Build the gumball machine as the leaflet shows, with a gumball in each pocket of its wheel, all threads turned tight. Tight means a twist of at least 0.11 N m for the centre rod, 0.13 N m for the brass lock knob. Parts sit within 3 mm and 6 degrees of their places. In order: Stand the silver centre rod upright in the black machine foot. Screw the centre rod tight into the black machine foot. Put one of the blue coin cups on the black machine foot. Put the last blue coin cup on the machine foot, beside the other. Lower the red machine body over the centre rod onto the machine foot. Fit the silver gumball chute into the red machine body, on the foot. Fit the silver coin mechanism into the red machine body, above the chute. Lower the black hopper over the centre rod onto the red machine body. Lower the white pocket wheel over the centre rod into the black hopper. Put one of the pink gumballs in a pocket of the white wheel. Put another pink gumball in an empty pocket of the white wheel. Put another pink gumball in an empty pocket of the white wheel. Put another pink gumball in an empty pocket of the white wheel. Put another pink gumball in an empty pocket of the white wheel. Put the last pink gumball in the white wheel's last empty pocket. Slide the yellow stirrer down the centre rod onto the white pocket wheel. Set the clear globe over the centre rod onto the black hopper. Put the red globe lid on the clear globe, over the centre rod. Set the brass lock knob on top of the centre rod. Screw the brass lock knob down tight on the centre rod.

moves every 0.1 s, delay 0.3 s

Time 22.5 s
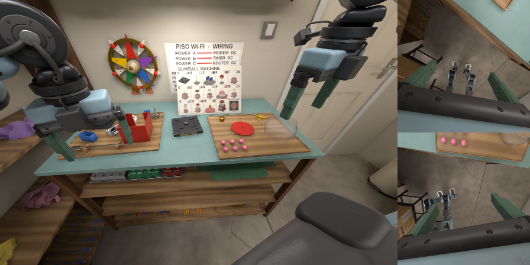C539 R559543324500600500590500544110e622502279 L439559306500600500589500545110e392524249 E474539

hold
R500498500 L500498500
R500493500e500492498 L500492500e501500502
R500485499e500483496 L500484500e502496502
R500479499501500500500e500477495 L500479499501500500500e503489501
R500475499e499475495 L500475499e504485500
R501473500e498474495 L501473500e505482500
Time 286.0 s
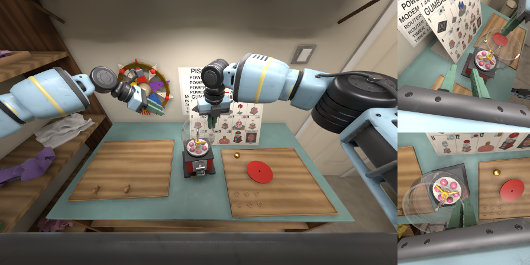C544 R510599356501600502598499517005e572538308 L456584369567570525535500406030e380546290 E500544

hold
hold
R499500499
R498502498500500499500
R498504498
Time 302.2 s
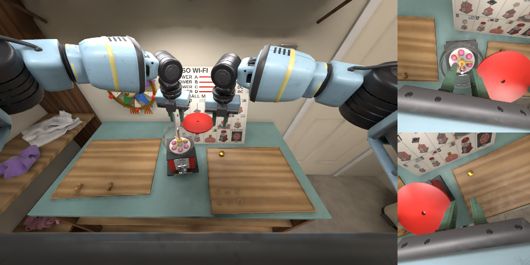C544 R517590353503599514599499486028e582532305 L474588359501599514599501487029e416521303 E500544

B500505500
B500504500
hold
B500502500
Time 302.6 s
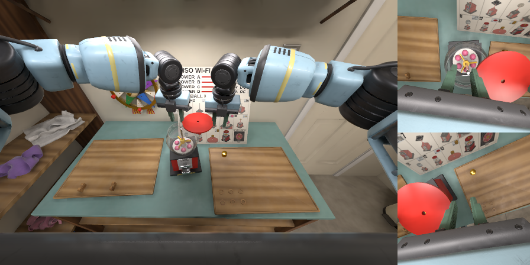C544 R517590353503599514599499486028e582532305 L474588359501599514599501487029e415521303 E500544

B500506500
B500514500
B500521500
B500527500
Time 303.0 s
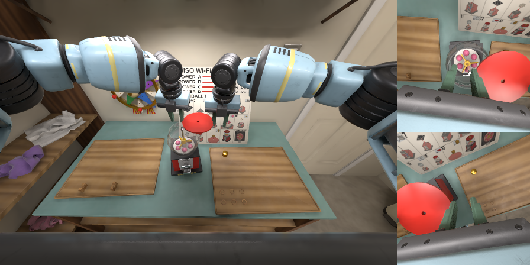C544 R517590353503599514599499486028e581532305 L473588359501599514599501487029e414521303 E500544

B500529500
B500526500
B500520500
B500512500
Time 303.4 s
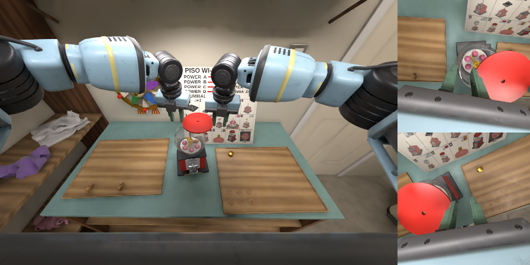C544 R517590353503599514599499486028e584532305 L474588359501599514599501487029e417521303 E500544

hold
hold
hold
hold
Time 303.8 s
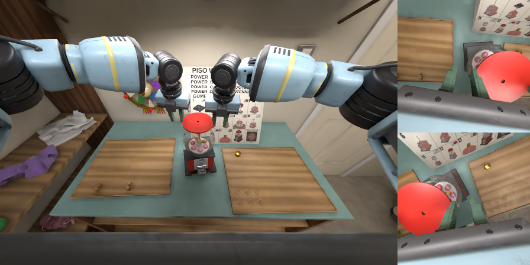C544 R517590353503599514599499486028e583532305 L474588359501599514599501487029e416521303 E500544

hold
hold
hold
hold
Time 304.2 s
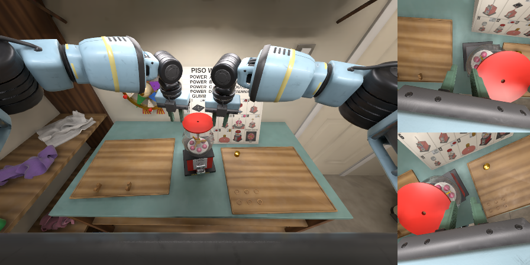C544 R517590353503599514599499486028e582532305 L473588359501599514599501487029e415521303 E500544

R497500499 L504500499
R497502499 L504502499
R497506500500498501500 L504506499500499499500
R497508500 L504508499
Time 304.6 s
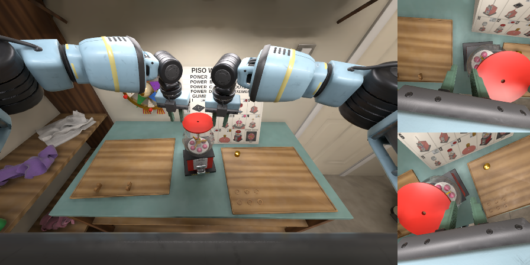C544 R517590353503599514599499486028e582532305 L474589359501599514599501487029e415521303 E500544

R498509500 L505509498500499499500
R497509500501498502500 L505509498
R497509500 L504509499
R497507499 L504507499
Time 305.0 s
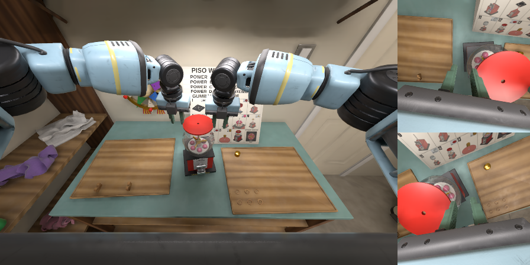C544 R518593353503599514599499487029e582533306 L474592358500599514599501489029e415522303 E500544

R496504499500499501500 L504504499
R496502500 L504502499
hold
R497500499
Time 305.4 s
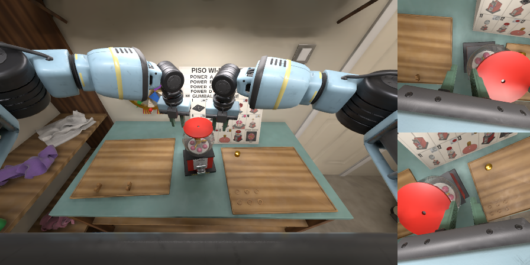C544 R518597353503599514599499488028e583535306 L474595358500599514599501489029e415524304 E500544

hold
hold
R496500499499499501500 L504499500499500499500
R496500499497499502500 L504499499498500499500
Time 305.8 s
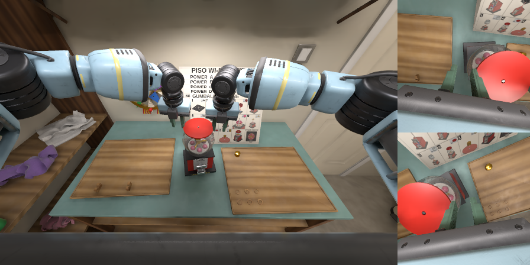C544 R518597353503599514599499488029e583535306 L474596358500599514599501489029e415524304 E500544

R496499499495499502500 L504500499495500499500
R496499498494499502500 L504500499494500499500
R496501499495499502500 L504502499495500499500
R496503500 L504502500
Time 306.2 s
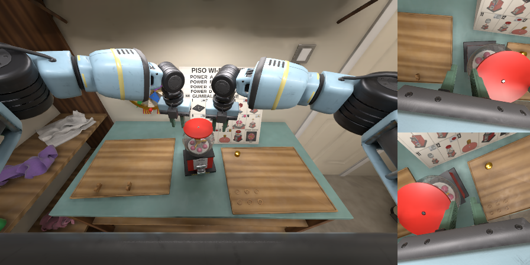C544 R518597353502600509599499488028e582536306 L474596358500600509599501489029e417525305 E500544

R497503502 L504502502
R497501503 L505501503
R497501503502499501500 L504502503502500498500
R497502503505500501500 L504502503505500498500
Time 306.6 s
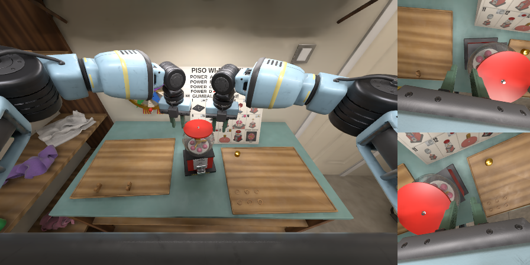C544 R518598353502600506599499488029e581537307 L474597359499600506599501489029e418527305 E500544

R497504503506500501500 L504503503506500498500
R497504501505499500500 L504503502506500498500
R496504500504499500500 L504503499e496495498
R496504498 L503504497e499496499
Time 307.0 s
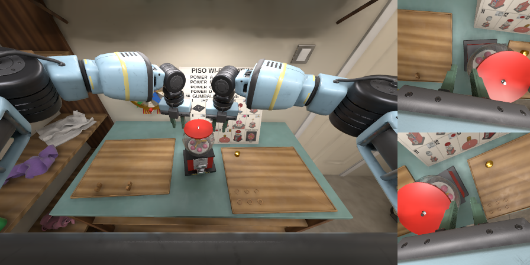C544 R518599354502599511599499488028e582538307 L474598360500599511599501489029e417527306 E500544

R497504497
hold
hold
R497499499501499501500 L504498499502500499500
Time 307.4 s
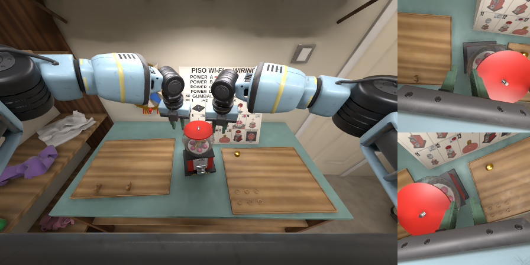C544 R518600353503599514599499489028e583537306 L474599358501599513599501489029e416525304 E500544

R497497499502499501500 L504496499503500498500
R497494500505499500500 L503493500505500498500
R496492500506499500500e502490498 L503492500506500498500
R496495499505500501500 L503495499505500498500
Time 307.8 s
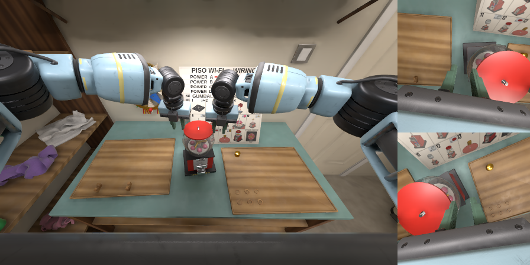C544 R518600353503599517599499489029e583537306 L474598358501599516599501489029e415524304 E500544

R497500498 L504500498503500498500
R497501497 L504501497
R496501495 L503501495
R496501494498498501500 L503501495497500499500
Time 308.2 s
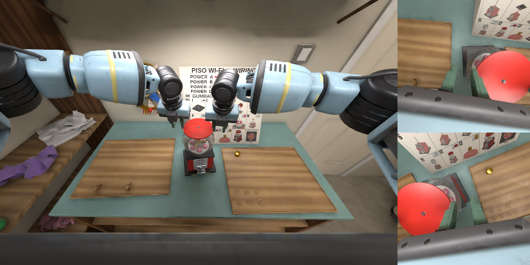C544 R518598353503597523599499488029e584534305 L474597358502597523599501489029e413522303 E500544

R496502494495498501500 L503502495495500500500
R495503495494499502500 L503503496494501500500
R496503497494499502500 L503503497494501499500
R496503499 L504503499
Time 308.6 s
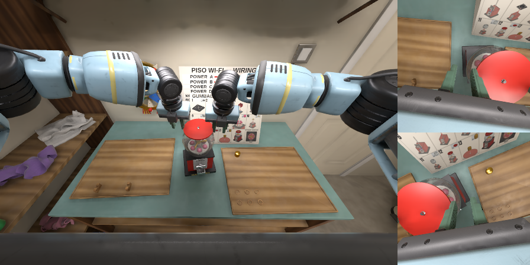C544 R518599352503598520599499488029e584535305 L474597357501598520600501490029e413523303 E500544

R497503501498498501500 L504503501
R497503501 L504504502499501500500
hold
L503503501
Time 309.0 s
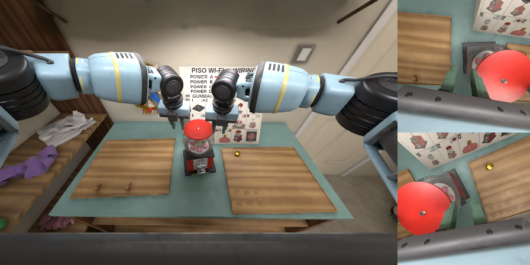C544 R518599353502599515599500488029e583536306 L474598358502599515599500489029e415525304 E500544

hold
hold
hold
hold
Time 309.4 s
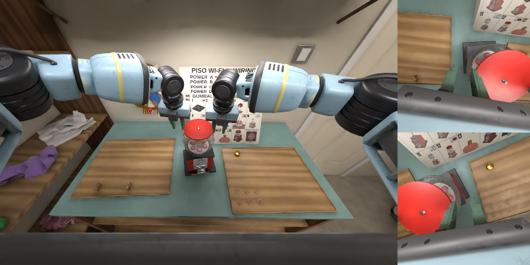C544 R518600353502599515599500489029e583537306 L474599358501599514599501489029e415526304 E500544

hold
hold
R497502500 L503501500
R497503500 L503502499
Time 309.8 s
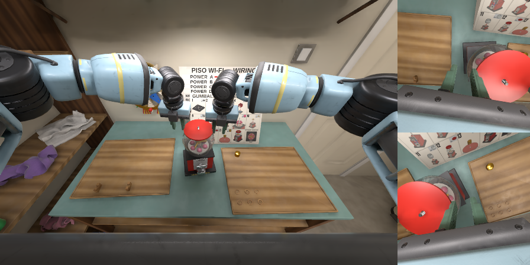C544 R518600353502599515599499489029e583537306 L474599358501599514599501489029e415525304 E500544

L503502500
L503501500
hold
hold
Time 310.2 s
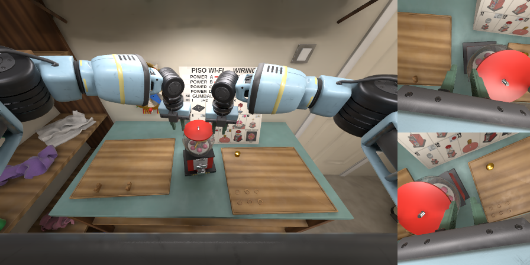C544 R518601353502599515599499489029e583537306 L474599358501599514599501489029e415526304 E500544

R500500499 L501500500
R504499498 L497499501
R512496498 L489498502
R520493498 L481495502e486495495
R528489497499499500500 L475488503e482492492
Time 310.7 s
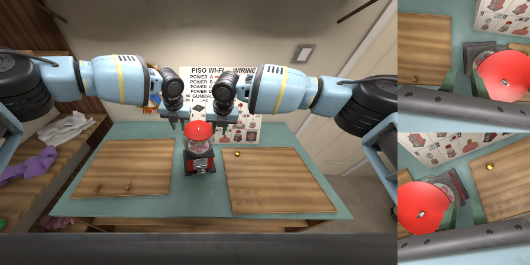C544 R518601352502599515599500489030e584537306 L473599358501599514599500489030e415526304 E500544

R531490498499498500504 L473483504501501499500e479492490
R529506504498494500500 L477485506503505497500
R526527509496490499503 L484492508504509496500
R523542514495487499500 L490499510505512494500
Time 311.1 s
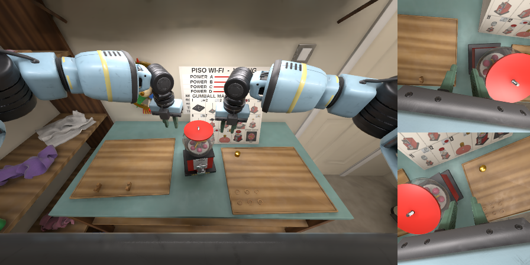C544 R531597352501599514600500492034e593536302 L462594361503599516599499487030e407524302 E500544

R521546517496485499504e501523502 L494500511506515493500
R521548516496485499500e498523503 L496501510507516493500
R521548515496485500504e495525503 L496502510507515493500
R520546515496485500500 L496500510508515492500
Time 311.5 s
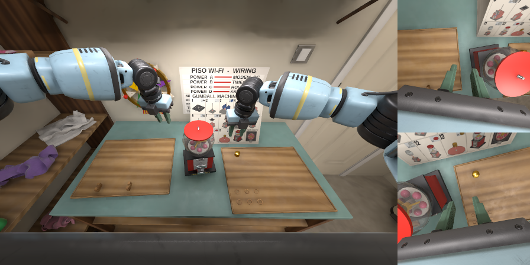C544 R540613357500600508600499510041e596544301 L458593364514597521595493470030e398526298 E500544

R519543515497487499500 L496501510509515493500
R514534511498490499500 L496503510509514493500
R509521507499493500500 L496501510509514493500
R504509503500497500500 L496500509510514494500
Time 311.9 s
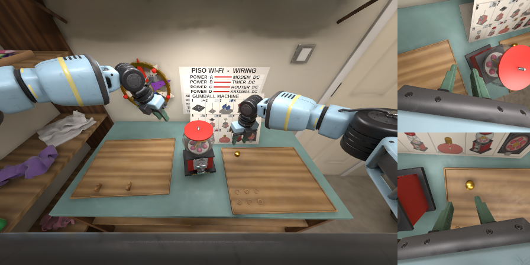C544 R549633363500600501595500531045e593555303 L457594368529592527585488448030e391532296 E500544

L496501509511514494500
L496501510511513494500e490514494
R500500501 L496501510511513494500e491514495
L496501509511513494500
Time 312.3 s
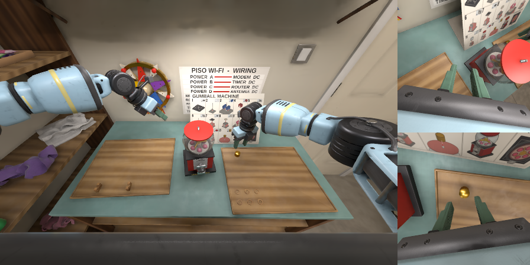C544 R552639365500600500593500537045e591559303 L455594372544584532570490430030e385539293 E500544

L497502508510512494500
L497498507508508496500
L498500503505505498500
L499500501503503499500
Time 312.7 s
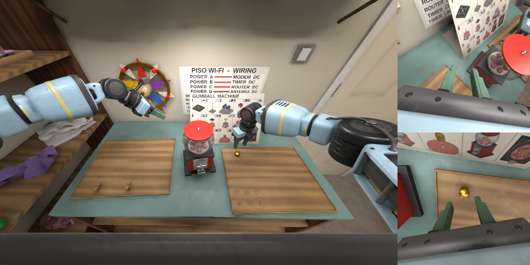C544 R552639365500600500593500537045e591559303 L453594376558574535555497417030e382546291 E500544

hold
L500500501
hold
R500501500
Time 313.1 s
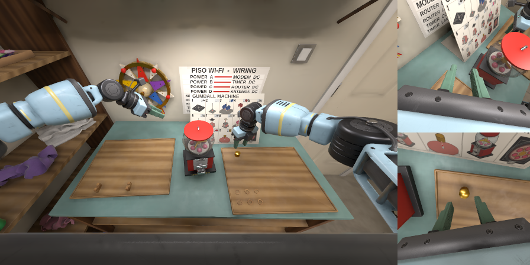C544 R552639365500600500593500537045e591559303 L452594377561571536551500414030e381548291 E500544

R500505500
R500512500
R501522500
R501530500e491514500
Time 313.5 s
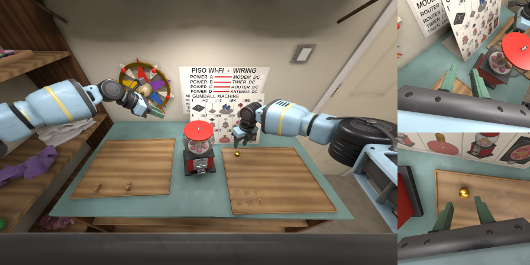C544 R552640365500600500593500537045e591560303 L452594377561571536551500414030e381548291 E500544

R501531500e489514500
R501526501e490514500
R500520500
R500513500
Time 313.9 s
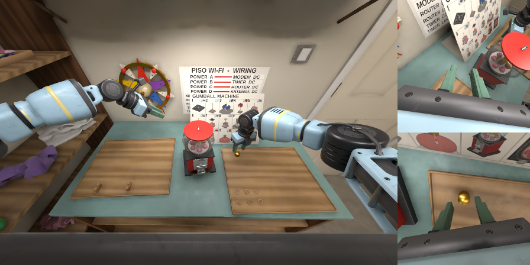C544 R552651365500600500593500537045e587565303 L452594377561571536551500414030e381549291 E500544

hold
R500501500
hold
R500501500500500500460
